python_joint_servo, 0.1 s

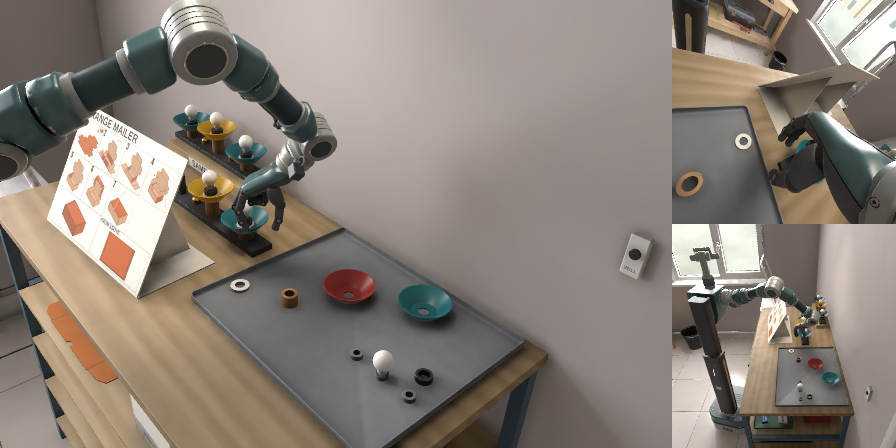R joints 28 120 -97 79 -1 72 36, 104 -604 135, 1 1 -100, 54 84 1, 44, tips 15 17 125, 24 76 126, 7 76 125, -9 40 66, -21 39 60. Torso joints 789. Base. Camera -913 -231 787, 75 -41 -52, -46 -89 3
arm.servo_j([0.486, 2.103, -1.688, 1.373, -0.018, 1.258, 0.630])
arm.gripper.move(0.044)
arm.move_thumb(0.015, 0.017, 0.125)
arm.move_index(0.024, 0.076, 0.126)
arm.move_middle(0.007, 0.076, 0.125)
arm.move_ring(-0.009, 0.040, 0.066)
arm.move_little(-0.021, 0.039, 0.060)
torso.move(0.789)
base.move(0.000, 0.000, 0.000)

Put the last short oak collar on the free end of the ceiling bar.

arm.servo_j([0.537, 2.057, -1.847, 1.311, -0.011, 1.285, 0.476])
arm.move_index(0.024, 0.077, 0.126)
